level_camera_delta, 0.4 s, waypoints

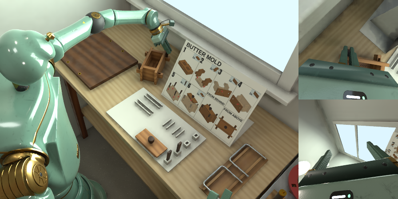R 182 696 285, 43 -60 67, 51 78 37, 110. L 109 970 1177, 50 85 -17, -32 0 -95, 7. Base. Camera 1079, 1 76 65, 100 -1 0

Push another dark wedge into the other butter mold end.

R501501500 L498519501500499500493
